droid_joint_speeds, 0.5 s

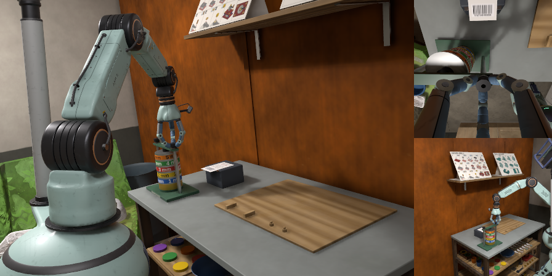R joints -46 37 79 -5 60 169, 399 421 212, 0 0 -100, -50 -86 0, 22, tips 0 -19 146, 17 10 146, -16 9 146. Torso joints 299. Base. Camera -178 -878 498, 48 86 -19, 85 -50 -12

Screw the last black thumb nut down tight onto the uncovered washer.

[0.00, 0.00, -0.01, 0.00, 0.01, -0.63, 0.78, 0.000, -0.018, 0.004, 0.024, 0.011, 0.006, -0.019, 0.013, 0.006, 0.000, 0.000, 0.000, 0.000]
